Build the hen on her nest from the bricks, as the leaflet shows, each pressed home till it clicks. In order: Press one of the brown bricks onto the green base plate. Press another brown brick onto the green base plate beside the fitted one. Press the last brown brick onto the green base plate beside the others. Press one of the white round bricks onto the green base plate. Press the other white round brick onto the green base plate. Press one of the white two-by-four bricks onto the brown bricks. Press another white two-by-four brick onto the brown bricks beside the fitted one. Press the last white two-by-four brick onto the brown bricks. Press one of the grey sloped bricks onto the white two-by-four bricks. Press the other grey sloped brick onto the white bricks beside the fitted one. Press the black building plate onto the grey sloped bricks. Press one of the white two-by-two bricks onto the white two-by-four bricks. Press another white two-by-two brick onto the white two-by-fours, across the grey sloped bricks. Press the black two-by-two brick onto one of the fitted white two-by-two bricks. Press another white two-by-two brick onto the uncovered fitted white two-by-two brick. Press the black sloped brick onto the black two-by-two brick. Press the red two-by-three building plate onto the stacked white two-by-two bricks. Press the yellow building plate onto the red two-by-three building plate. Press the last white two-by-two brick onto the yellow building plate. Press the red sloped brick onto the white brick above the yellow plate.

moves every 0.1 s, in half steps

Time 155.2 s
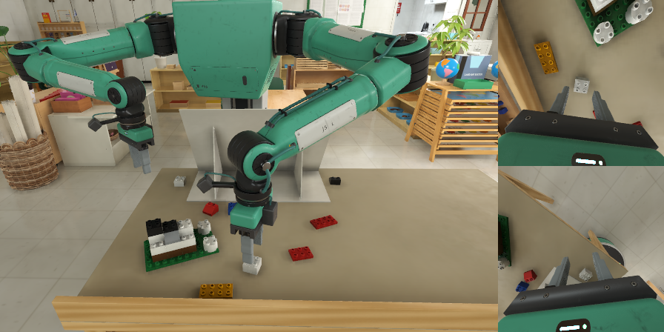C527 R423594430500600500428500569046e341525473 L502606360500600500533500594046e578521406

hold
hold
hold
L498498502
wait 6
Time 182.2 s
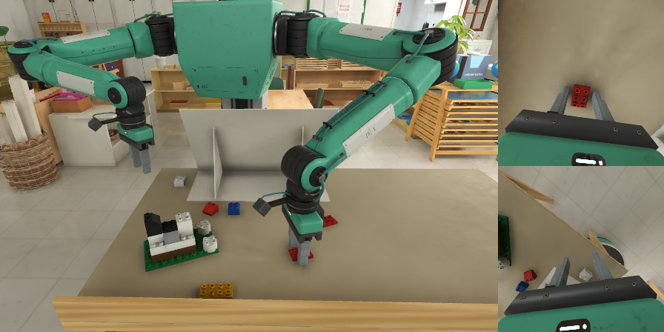C527 R423594430500600500428500569046e341524473 L527618370500600500478500597046e596519415

hold
hold
hold
hold
L490478503
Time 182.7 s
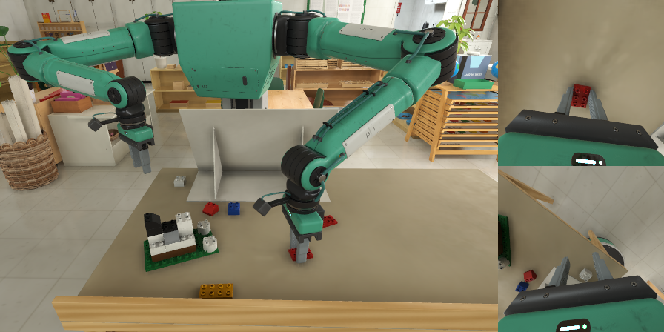C527 R423594430500600500428500569046e341524473 L527617370500600500478500597031e596519415

L477458505
L453450508500496500500
L428454511500494500500
L416460513500494500500e444488469
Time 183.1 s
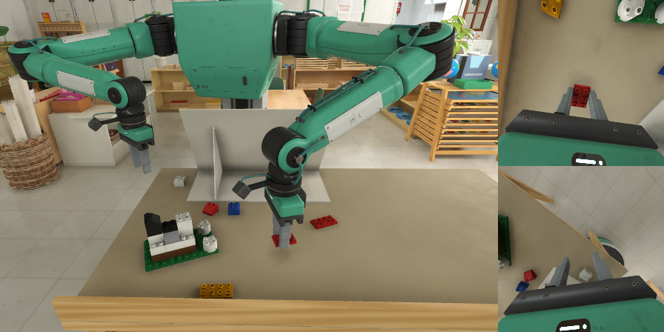C527 R423594430500600500428500569046e341524473 L514607371500600500475500597031e592516412

L410460513500494500500e438486468
L410462513500494500500e435486470
L409466515500494500500
L407464514
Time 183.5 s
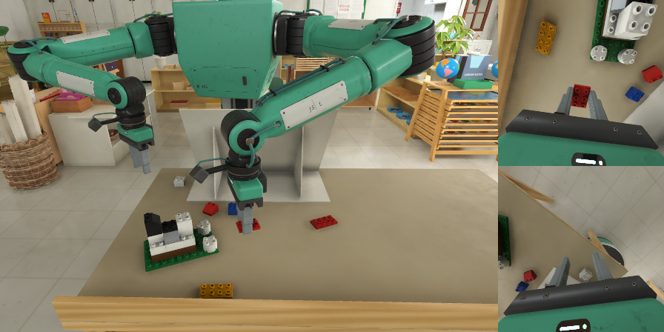C527 R423594430500600500428500569046e341524472 L494600374500600500471500596031e578513405

L407464514500496502500
L407464514500494502500e424488478
L410466513500494500500
L414470513498494500500
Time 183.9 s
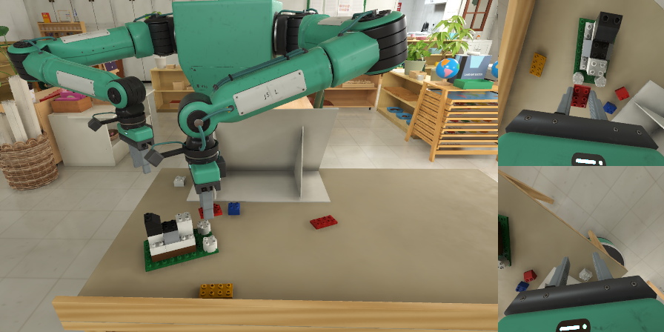C527 R422594430500600500428500569046e341524472 L474592376500600500467500594031e562510401

L424478512498494500500
L442490509500496500500
L463504507500496502500
L485508504
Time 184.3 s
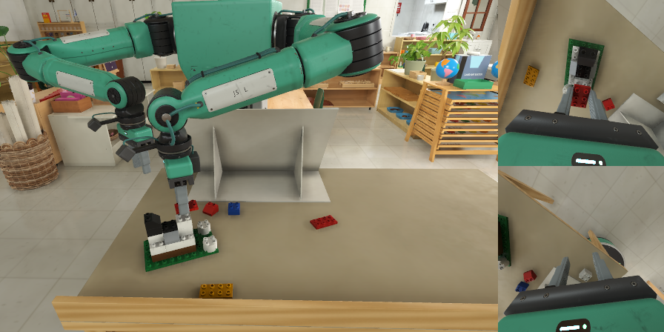C527 R422594430500600500428500569046e341524472 L463591378500600500464500593031e551511399

hold
hold
hold
hold
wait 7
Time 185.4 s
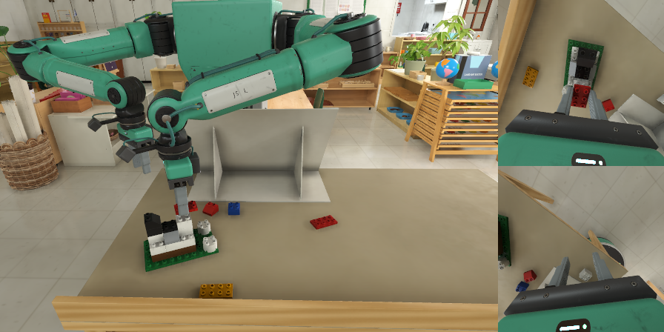C527 R422594430500600500428500569046e341524473 L463592378500600500464500593031e551511399

L502508498e490500499
L502516498
L502514498
L502508500
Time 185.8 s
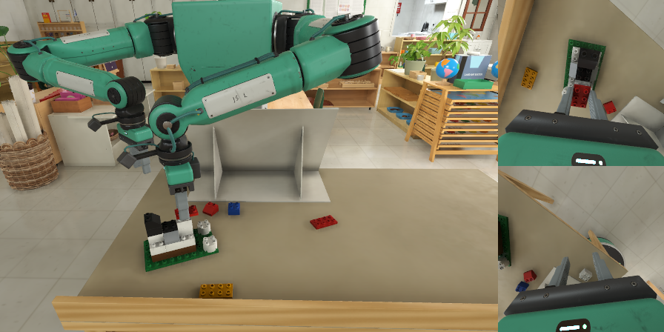C527 R422594430500600500428500569046e341524473 L463595377500600500464500593031e550512399

L502506502
L502506502
L500504502
L502504502
L502510502
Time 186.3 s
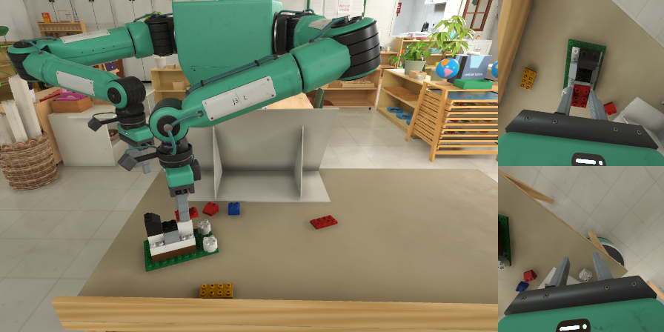C527 R422594431500600500428500569046e341524473 L463596378500600500464500593031e550513399

L502516502
L502520502
L502522502
L502524502
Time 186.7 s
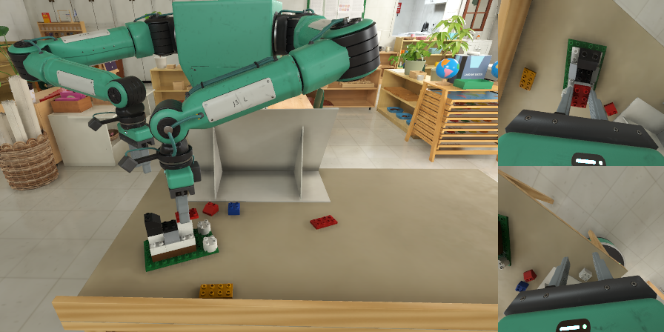C527 R423594431500600500428500569046e341524472 L463597378500600499464500593031e549514399

hold
hold
L502512502
L502502502502500498511
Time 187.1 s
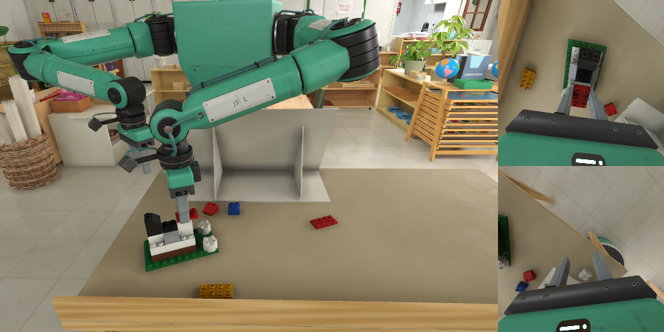C527 R422594431500600500428500569046e341524472 L463597378500600500464500593031e549514399

L502500502
hold
hold
hold
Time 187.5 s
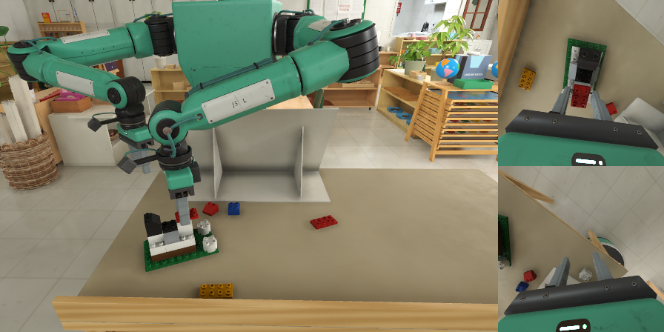C527 R422594430500600500428500569046e341524473 L463597378500600500464500593042e549514399

hold
L502492502
L502474500500502500500
L505456493498504500500
L516456470498510500500
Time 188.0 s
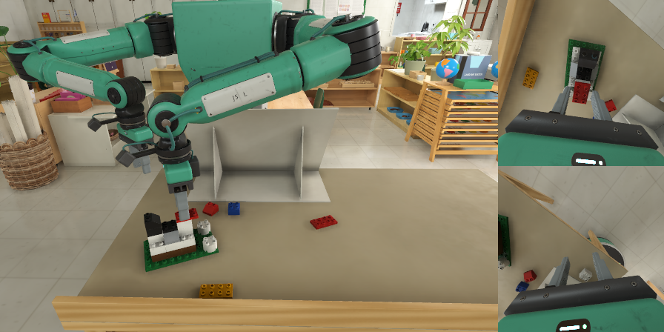C527 R422594430500600500428500569046e341524473 L463592377500600500465500594042e550511399

L529470445500516500504e512488502
L538492426500518500500e510502499
L540510421500518500500e504514501
L542524421500516500500e498524500
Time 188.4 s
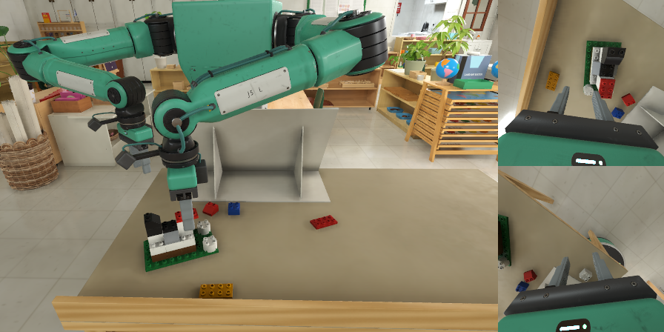C527 R422594430500600500428500569046e341524473 L470590362500600500477500597046e553511399

L540530422500516500500e494524501
L535536434498518500500
L529538445498518500500
L519540464498516500500
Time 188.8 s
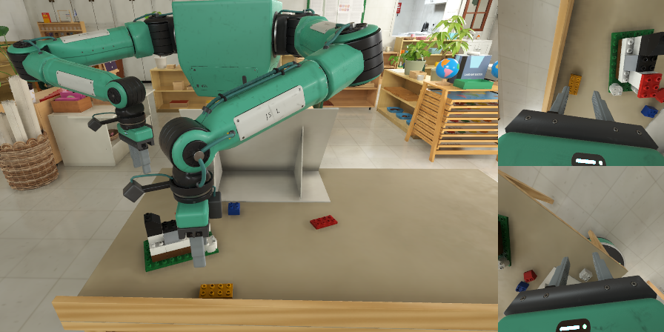C527 R422594430500600500428500569046e341524473 L478597347500600501490499600046e551516399

L510536481498514500500
L505522495500510500500
hold
hold
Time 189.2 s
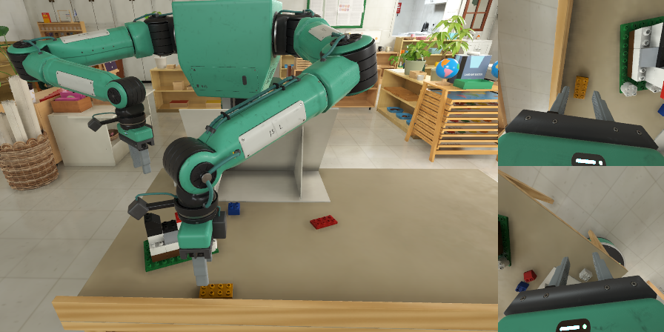C527 R422594430500600500428500569046e341524473 L479603344500600501498499600046e550520400

hold
hold
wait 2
L506512503498498500500
L511528505498496500500
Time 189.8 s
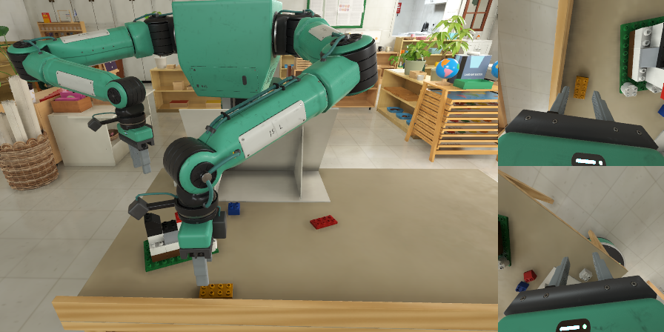C527 R422594430500600500428500569046e341524473 L480604344501600500497500600046e550520400

L509538505
L504538502
L500540502
L500542502500500502500e482524502
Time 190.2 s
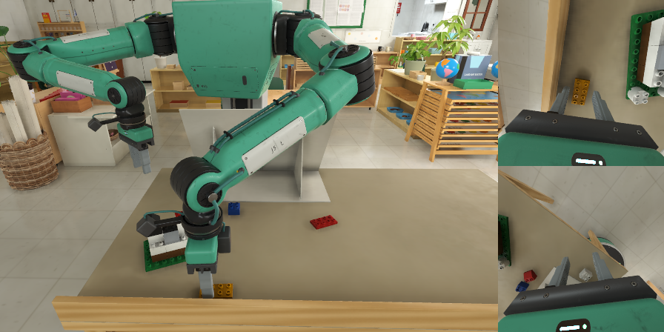C527 R422594430500600500428500569046e341524473 L481613345501600500495500600046e549526400

L500532502
L502518502500500500500
hold
hold
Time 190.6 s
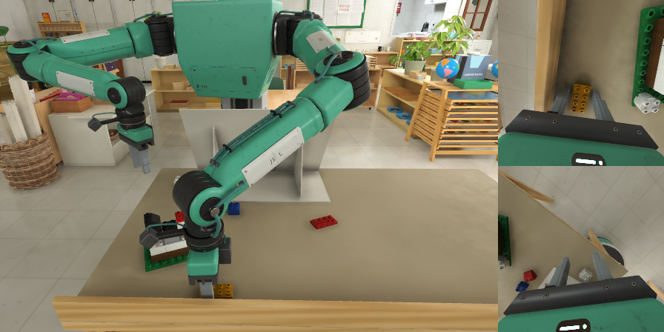C527 R422594430500600500428500569046e341524473 L481618345500600500496500600046e548528401

L502498502500500500471
hold
hold
hold
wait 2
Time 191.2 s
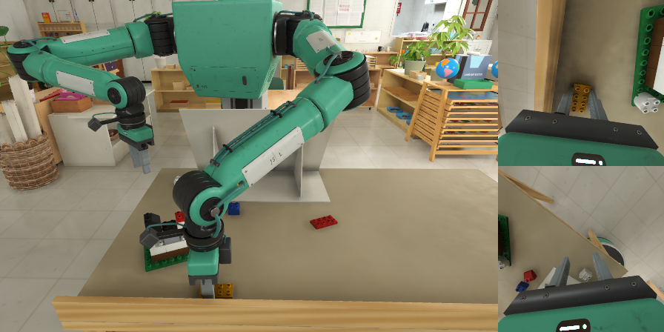C527 R422594430500600500428500569046e341524473 L481618345500600500496500600031e548528401

L500472502500496500500
L499444506500494500500
L492424519500490500500
L485418534500484500500e515454496
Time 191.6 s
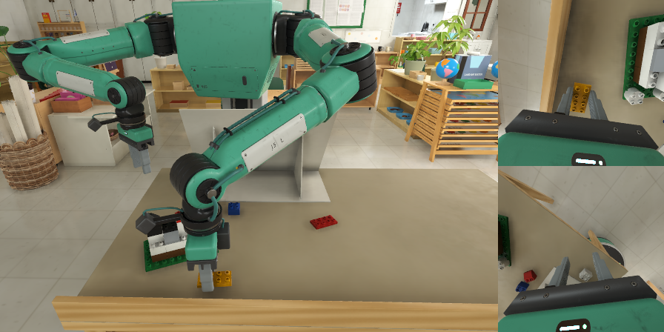C527 R423594430500600500428500569046e341524473 L480608346500600500491500600031e551523400

L475422553500482500500e514450498
L467434568500482500500
L462450580502482500500
L459458585502482500500
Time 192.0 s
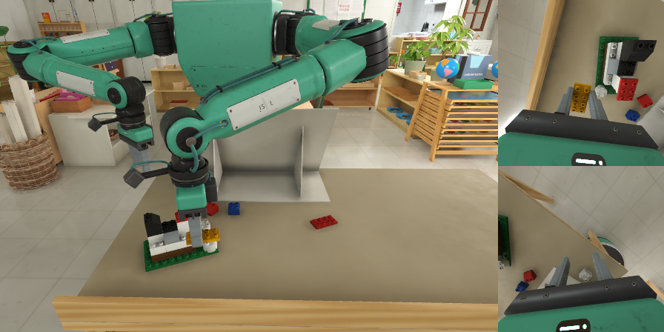C527 R422594431500600500428500569046e341524473 L474595358500600499479501598031e554513400

L459470585502482500500e490480499
L464476576500484500500e482484498
L472492559500486500500e484496498
L483506538502488500500e488506498
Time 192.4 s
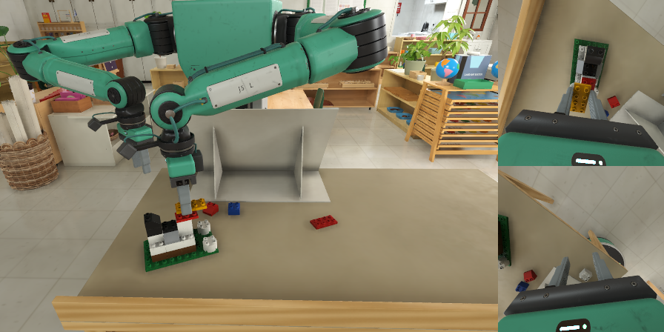C527 R422594431500600500428500569046e341524473 L465589376500600499465501594031e552509399

L493510519e492508499
Le494504501
hold
hold
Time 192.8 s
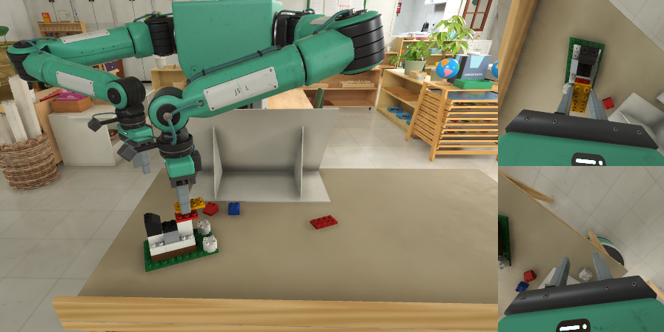C527 R422594430500600500428500569046e341524473 L464591378500600500463500593031e551510399

hold
hold
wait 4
L500506502
L500514502
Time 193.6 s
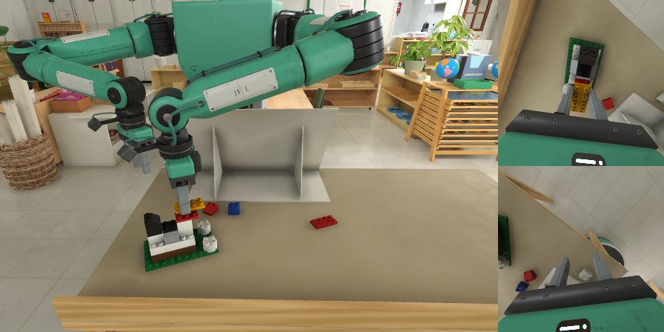C527 R422594430500600500428500569046e341524473 L464591378500600500463500593031e551510399

L500514502
L502510500
L502508500
L502506502
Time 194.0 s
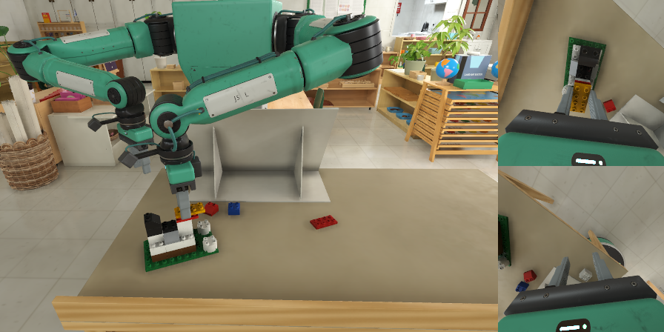C527 R422594430500600500428500569046e341524473 L464594378500600500463500593031e550512399

L502504502
L502504502
L502508502
L500514502
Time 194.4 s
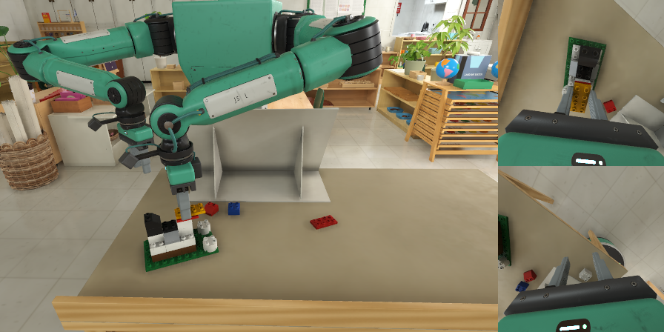C527 R423594431500600500428500569046e341524473 L464595378500600500463500593031e550512399

L500522500
L500526500500500502500
hold
hold
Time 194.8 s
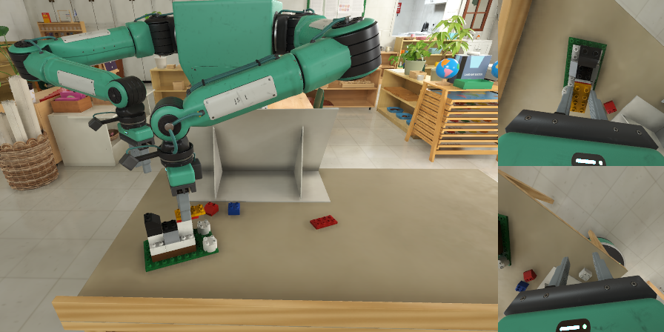C527 R423594431500600500428500569046e341524472 L464595378500600500463500593031e550513399

R511506509504514497500 L502512502
R523512523507528495500 L502502502500500500511
R529514528507532493500 L502500502
R528514530505532493500 L502492502
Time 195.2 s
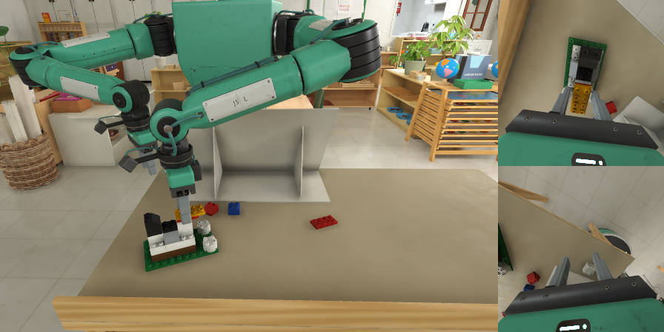C527 R426597434504600503440500580046e341527472 L463596378501600500463500593042e550513399

R528512532505532493500 L505468505
R528512530505532491500e504514502 L516448504e518468502
R529514528505532491500e499524510 L545450508
R527514528503532490500e498532516 L577466512500500500504
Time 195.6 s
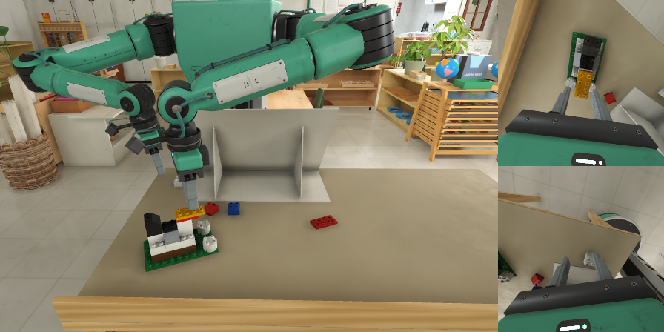C527 R433601441513599505464500593046e341532474 L470587379500600500463500593043e556508400

R529514528503532490500e496528516 L599484515
R529514526503530490500e496524514 L603500515
R529516526501532490500e498528516 L607510516
R527514526501532490500e498526516 L603512517
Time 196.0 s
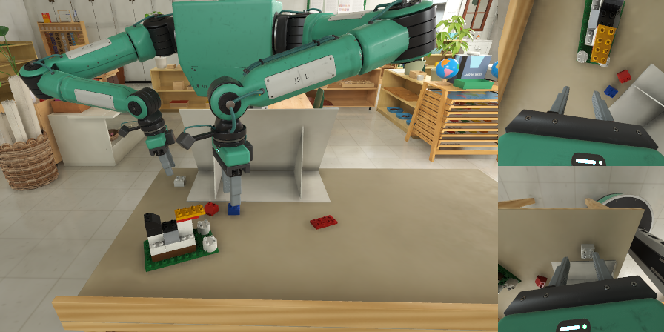C527 R439604446522598503488500599046e341538477 L493587382500600500463500593046e577506405

R527512526502532488500 L605512517500500500500
R525512523499530490500 L601514517
R514508516499518494500 L599516517
L593518514e573506546
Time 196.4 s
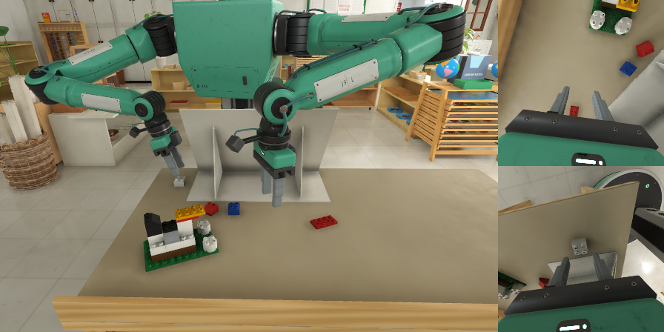C527 R443606450528596498505500600046e340543481 L515591385500600500463500593046e597508415

R500498500 L575520512e554504537
L553520509e537506527
L530512506
L510502503
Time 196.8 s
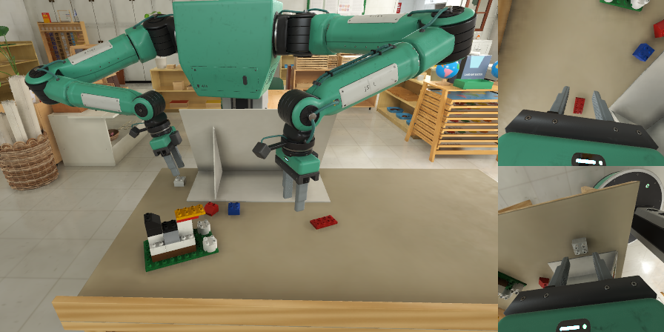C527 R443606450528596499505500600046e340543481 L525594386500600500463500593046e606509421

hold
hold
hold
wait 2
L498498502
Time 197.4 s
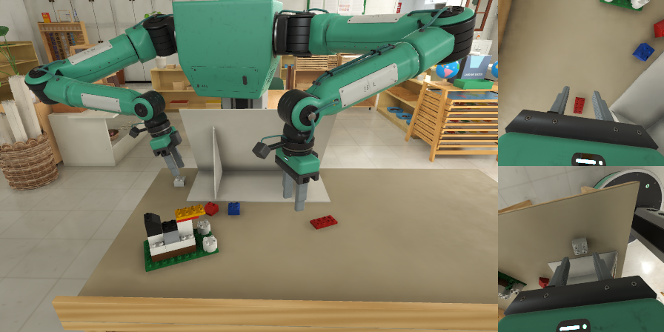C527 R443606450528596499504500600046e341543481 L525594386500600500463500593046e606509421

hold
hold
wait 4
R500518502
R500534502500502500500
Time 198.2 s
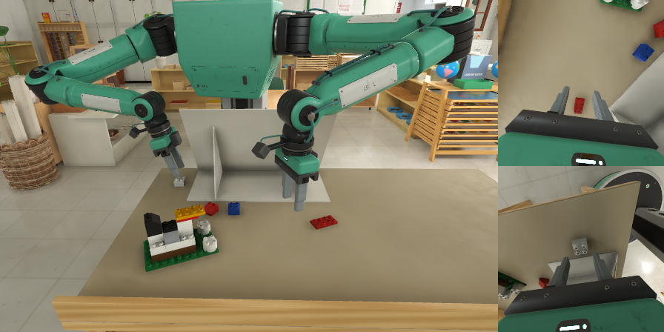C527 R443608450528596499504500600046e341544481 L525594386500600500463500593046e606509421

R498536502
R498528502500500500500
R500520502
R500514502
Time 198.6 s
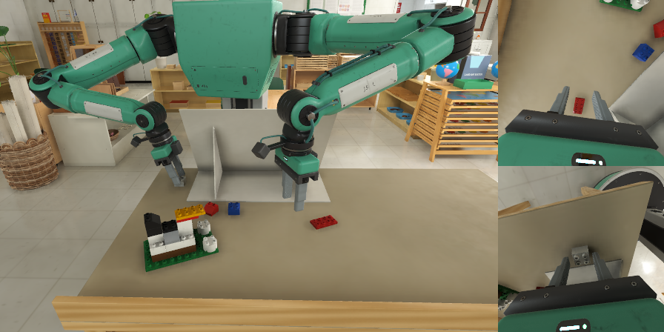C527 R443614450528596499505500600046e341547482 L525594386500600500463500593046e606509421

R500506502
R500500502
R500498502500500500471
hold
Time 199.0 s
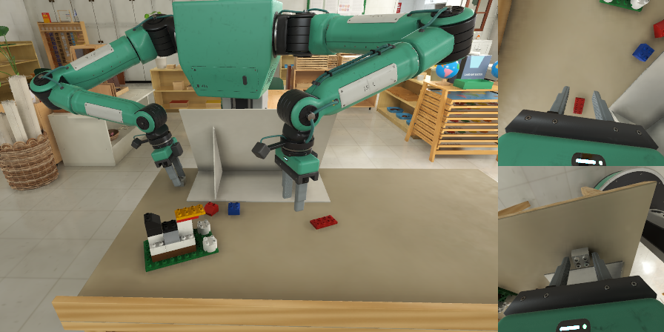C527 R443615450528596499505500600044e342548483 L525594386500600500463500593046e606509421

hold
hold
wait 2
R497478494500498500500e497482490
R493456479500496500500
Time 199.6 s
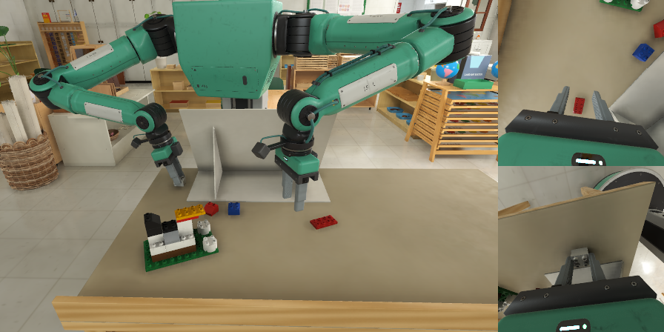C527 R443615450528596499505500600031e341546482 L525594386500600500463500593046e606509421

R484452454500490500500
R479460429500488500500
R487464414500486500500
R498466407500486500500e524474451
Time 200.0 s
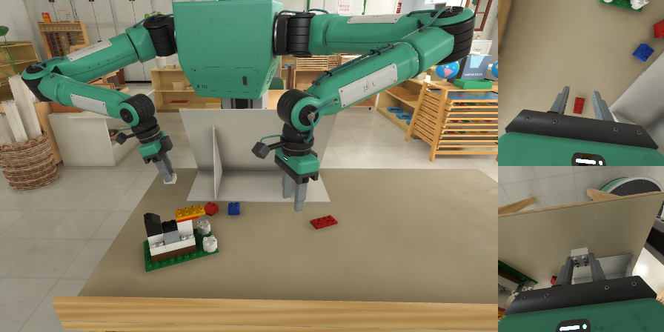C527 R439604435528596502496499600031e342540477 L525594386500600500463500593046e606509421

R512464405498486500500e536476440
R524464408498488500500e547482435
R534464412498488500500e553486434 L500498502
R539464412498486500500e559484433
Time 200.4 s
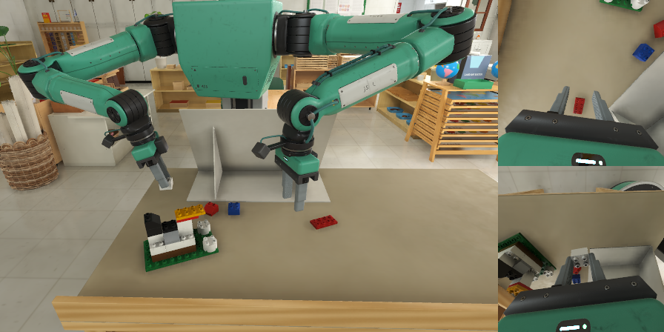C527 R444597415527596504486500599031e351535463 L525594386500600500463500593046e606509421

R541466415500486500500
R543466417500486500500
R543464417498486500500
R543466419498488500500
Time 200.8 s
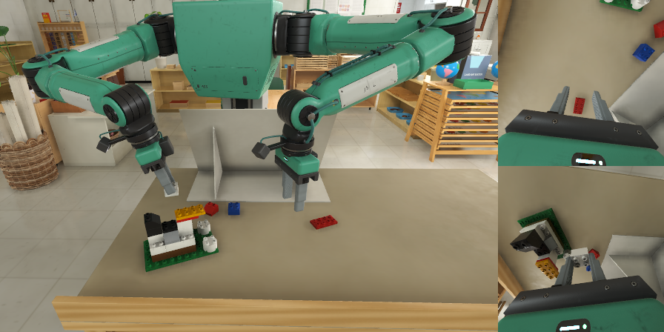C527 R452590398527596507476499597031e366532450 L525594386500600500463500593046e606509421

R542470423498488500500
R537478430498488500500
R527492447498490500500
R518504466498492500500
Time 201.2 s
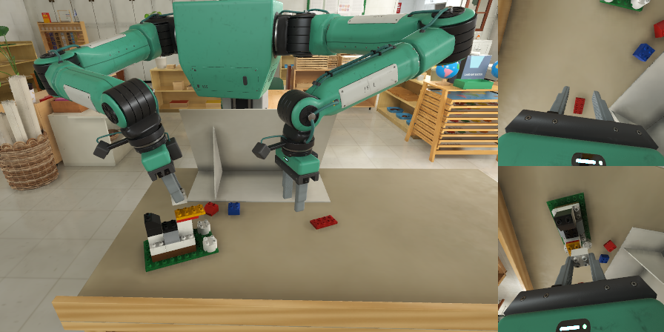C527 R462585380526596510466499594031e380529440 L525595386500600500463500593046e606509421

R508506485
hold
hold
hold
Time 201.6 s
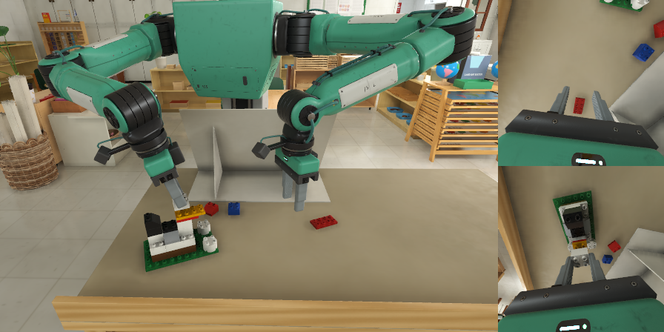C527 R463586378526596510465500594031e383529439 L525594386500600500463500593046e606509421

hold
hold
R498498502500498500500
hold
R499498504500500500500
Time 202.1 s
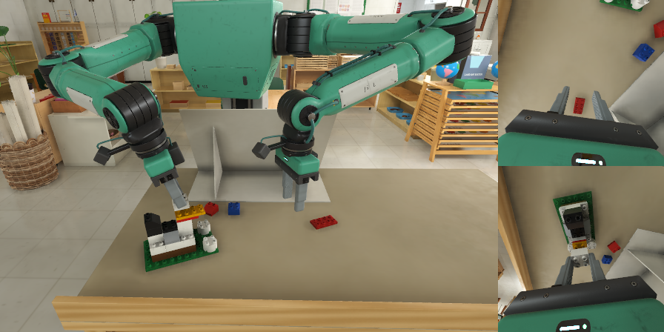C527 R463586378526596510464500593031e383529439 L525594386500600500463500593046e606509421

hold
hold
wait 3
R500506502
R500514502500502500500
